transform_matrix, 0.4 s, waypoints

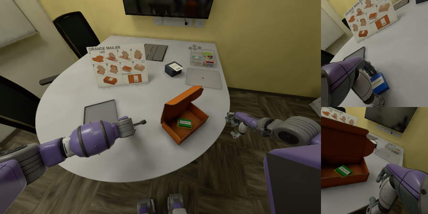R 339 -359 891, 2 24 -97, 99 -10 0, 29, tips 16 17 107, 16 77 107, 6 43 74, -10 40 66. L 455 149 766, 0 0 -100, -89 -46 0, 67, tips 15 -6 124, 24 -88 125, 6 -88 125, -10 -40 66. Base. Head -6 52. Camera 136 -8 1362, 61 -6 -79, -11 -99 0
right matrix: 0.101 0.995 0.024 0.339 0.965 -0.103 0.240 -0.359 0.242 -0.001 -0.970 0.891; gripper: 0.029; thumb: 0.016 0.017 0.107; index: 0.016 0.077 0.107; middle: 0.006 0.043 0.074; ring: -0.010 0.040 0.066
left matrix: 0.465 -0.885 -0.004 0.455 -0.885 -0.465 -0.003 0.149 0.001 0.005 -1.000 0.766; gripper: 0.067; thumb: 0.015 -0.006 0.124; index: 0.024 -0.088 0.125; middle: 0.006 -0.088 0.125; ring: -0.010 -0.040 0.066
base: 0.000 0.000 0.000
head: -0.105 0.908

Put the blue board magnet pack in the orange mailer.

right thumb: 0.016 0.016 0.107; index: 0.016 0.078 0.107; ring: -0.010 0.040 0.067
left gripper: 0.038; thumb: 0.015 -0.020 0.124; index: 0.024 -0.071 0.125; middle: 0.006 -0.073 0.125
head: -0.105 0.906
